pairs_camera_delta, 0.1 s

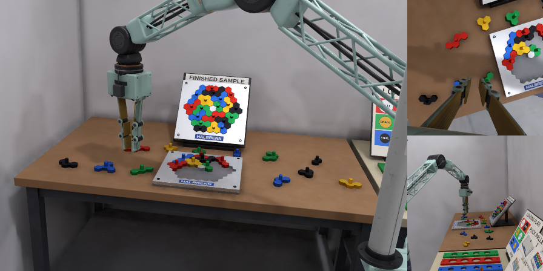R -241 24 1433, -3 94 33, 85 20 -49, 26. Base. Camera 609, 5 -94 -34

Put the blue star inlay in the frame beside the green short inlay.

position x=-48 y=+1 z=-1 rotation rx=+0.4 ry=+1.0 rz=+1.8 | base forward=+0 left=+0 turn_left=+0.0
